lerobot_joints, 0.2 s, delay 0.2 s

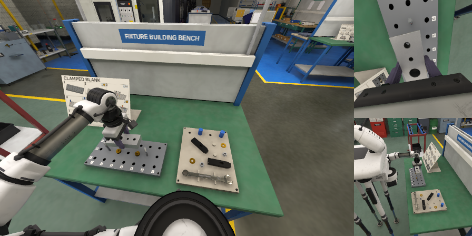R joints -106 94 77 120 -100 -98 71, 529 290 106, 1 0 -100, -100 -5 -1, 56. Torso joints 634. Base. Head 8 44. Camera 251 12 550, 71 10 -70, 14 -99 0
{"j1.pos": -105.6, "j2.pos": 94.3, "j3.pos": 77.5, "j4.pos": 120.3, "j5.pos": -100.0, "j6.pos": -98.1, "j7.pos": 71.0, "grip.pos": 51, "t1.pos": 634.2, "forward.pos": 0.0, "left.pos": 0.0, "turn_left.pos": 0.0, "pan.pos": 8.0, "tilt.pos": 44.1}

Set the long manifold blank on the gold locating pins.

{"j1.pos": -107.6, "j2.pos": 90.8, "j3.pos": 82.0, "j4.pos": 121.9, "j5.pos": -94.9, "j6.pos": -96.2, "j7.pos": 75.7, "grip.pos": 42, "t1.pos": 634.3, "forward.pos": -0.1, "left.pos": 0.2, "turn_left.pos": 0.0, "pan.pos": 8.0, "tilt.pos": 44.1}
